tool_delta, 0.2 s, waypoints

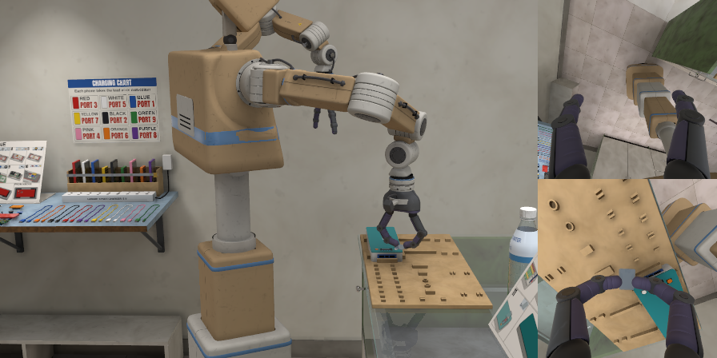R 306 523 1550, 0 100 0, -80 0 60, 12, tips 0 -15 130, 0 14 131. L 175 313 2188, 0 100 0, 35 0 -94, 126, tips 0 75 146, 0 -74 147. Base. Camera 580, -1 22 98, 100 3 0

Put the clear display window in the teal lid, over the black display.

R483535504499500584488t500503498i500495498 L500499500500500500500 B500500500
